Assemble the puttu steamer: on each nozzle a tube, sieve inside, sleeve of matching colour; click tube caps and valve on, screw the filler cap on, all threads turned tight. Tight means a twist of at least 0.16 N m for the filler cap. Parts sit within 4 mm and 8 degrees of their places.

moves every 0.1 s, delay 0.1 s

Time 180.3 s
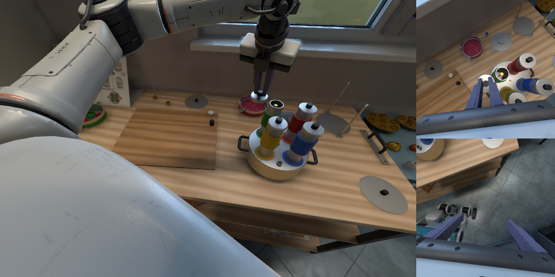C549 R601566217500600500581500441128e604511143 L546572363520593531584500445017e459520336 E536549

hold
hold
hold
L508498498
L518496496
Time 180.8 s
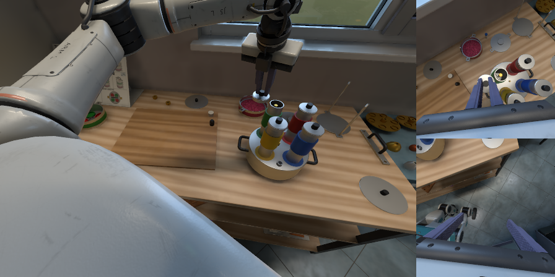C549 R601566217500600500581500441128e604511143 L547572363521593531584500445017e460520336 E536549

L528497495
L532500494
L524507496
L513513498
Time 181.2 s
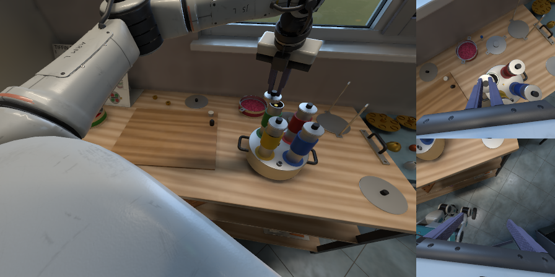C549 R601566217500600500581500441128e603511143 L559571360520593531583500445017e472520333 E536549

L504514500
L501512500
L500513500
L500516500
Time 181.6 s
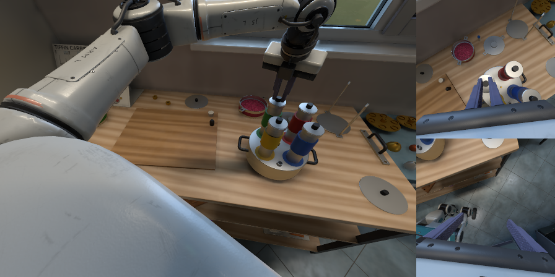C549 R601566217500600500581500441128e604511143 L561577360521593531583500445017e473523334 E536549

L499515500
L499519500
L499519500
hold
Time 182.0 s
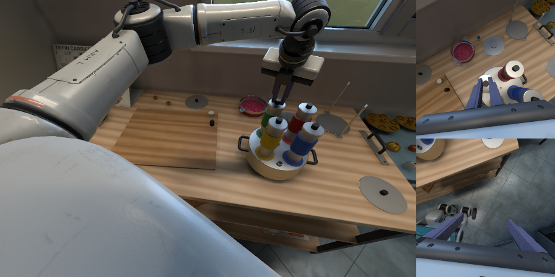C549 R601566217500600500581500441128e604511144 L562579360522592533584500445017e472523335 E536549

hold
L499510500498500502512
L499503500
L499501500
hold
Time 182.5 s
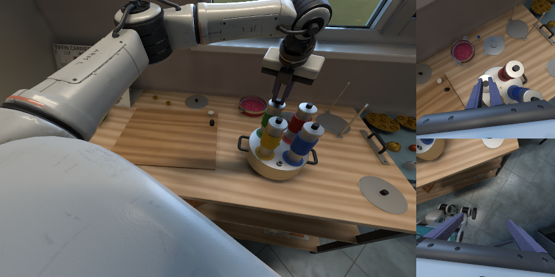C549 R601566217500600500581500441128e604511143 L561578360521592532584500445017e472523334 E536549

hold
L499500500
L499492500
L499483500
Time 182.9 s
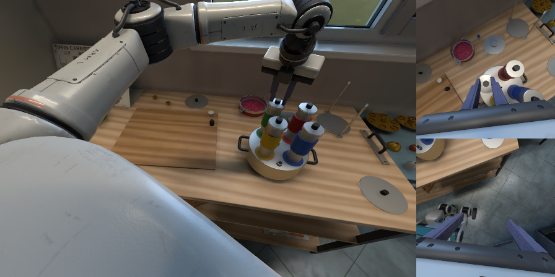C549 R601566217500600500580500441128e604511143 L561578360520593531584500445029e472522334 E536549

L496478503499500500500
L490482506498500501514
L477494514496498503500
L465507521494497504500
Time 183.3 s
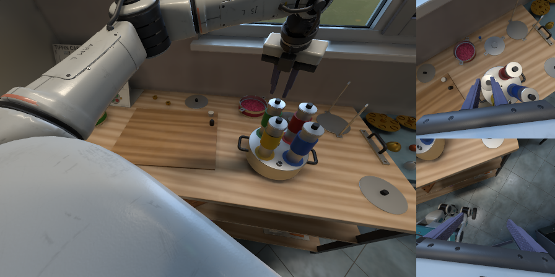C549 R601566217500600500581500441128e604511143 L559571361520593530584500445029e471520334 E536549

L459519524493496504500
L458525525493496504500
L458528525492496504500
L459530524492496504500
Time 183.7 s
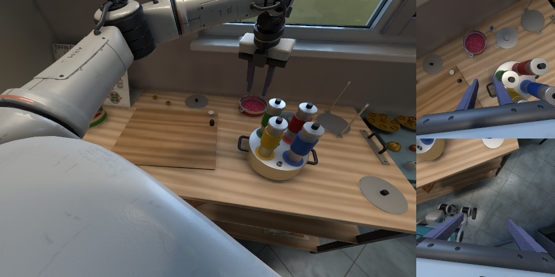C549 R601566217500600500581500441128e604511143 L540579373512597520587500450043e460525337 E536549

L460532523493496504500
L461533523494497504500
L463536522494497504500
L465538521494497504500
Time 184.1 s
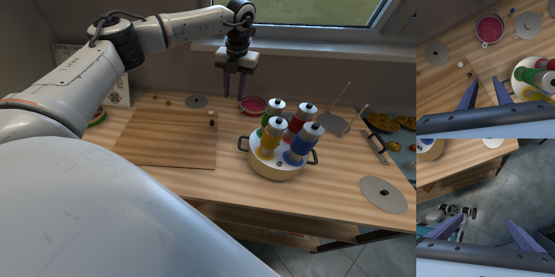C549 R601566217500600500581500441128e604511143 L522593383505599510589499455043e454532338 E536549

L469541519494497503500
L473544516495497502500
L480545512497498502500
L487542508498499502500
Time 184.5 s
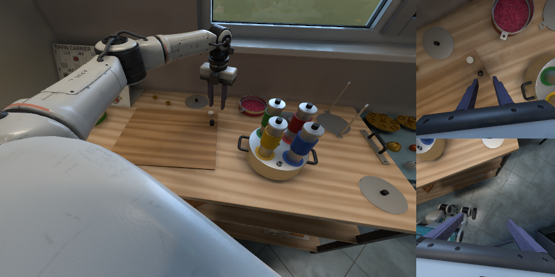C549 R601566217500600500581500441128e604511143 L509612391501600501591499459043e455540338 E536549

L494531504
L498519501
L500508500
L501502500
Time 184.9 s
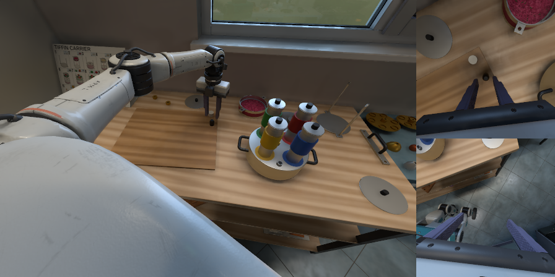C549 R601566217500600500581500441128e604511143 L506624392500600499592500460043e457545337 E536549

hold
hold
hold
L500509500
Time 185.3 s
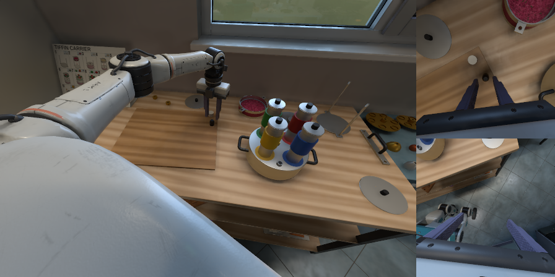C549 R601566217500600500581500441128e604511143 L507624392500600500592500460043e457545337 E536549

L501517500
L501518500
L500513500
L500507499
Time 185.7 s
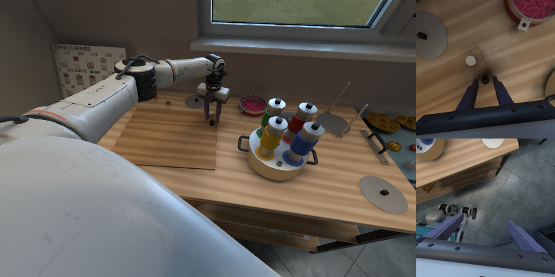C549 R601566217500600500581500441128e604511143 L507631392500600500592500460043e459548337 E536549

hold
hold
L500500501500500500470
hold
hold
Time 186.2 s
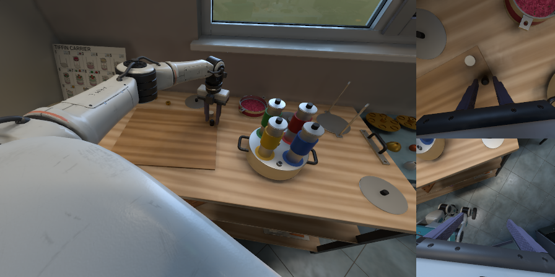C549 R601566217500600500581500441128e604511143 L507632392500600500592500460043e459549337 E536549

hold
hold
hold
hold
hold
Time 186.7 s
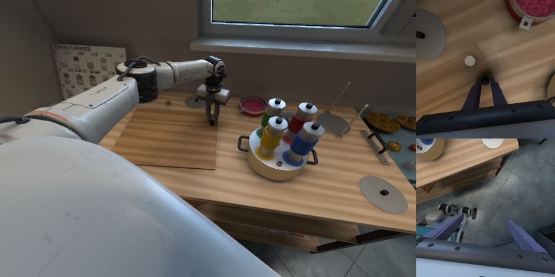C549 R601566217500600500581500441128e604511143 L507632392500600500592500460023e459549337 E536549

hold
hold
L500492500
L501481499
L502466498
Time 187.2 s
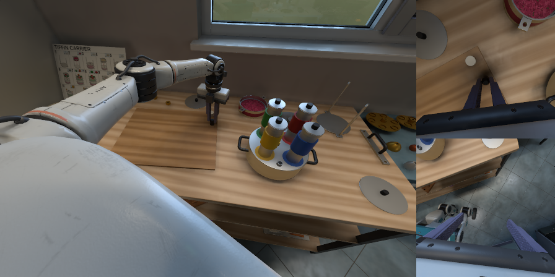C549 R601566217500600500581500441128e604511143 L507628392500600500592500460023e458547337 E536549

L505455496500499500500e491475502
L510450492
L516451487500499500500
L521455483500498500500
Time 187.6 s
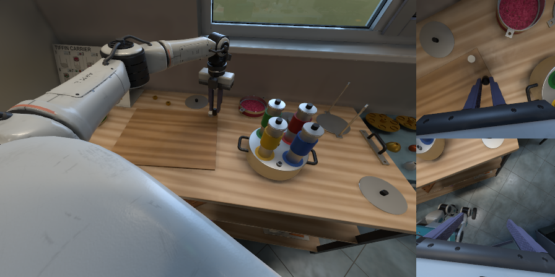C549 R601566217500600500581500441128e604511143 L512607389500600501592500461023e456537338 E536549

L525458480499498500500
L529461478499498498500
L531463475500498495500
L532465473501498490500
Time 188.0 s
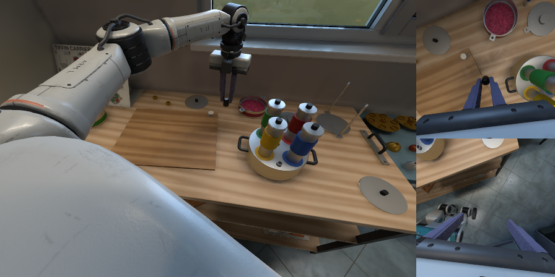C549 R601566217500600500581500441128e604511143 L524590379504600501593497464023e459529338 E536549

L534467472502497485500
L536470470502497485500
L537472469501498487500
L538474469500498492500
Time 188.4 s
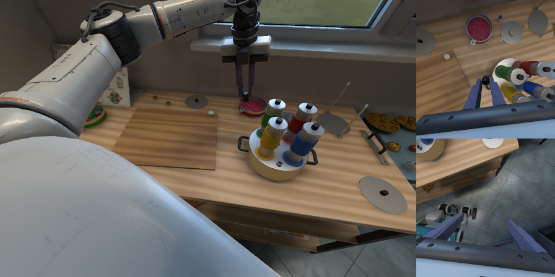C549 R601566217500600500580500441128e604511143 L539576366524597504592479467023e454526338 E536549

L539477470499497496500
L540482470
L539490470499498499500e532488492
L535502472500497500500
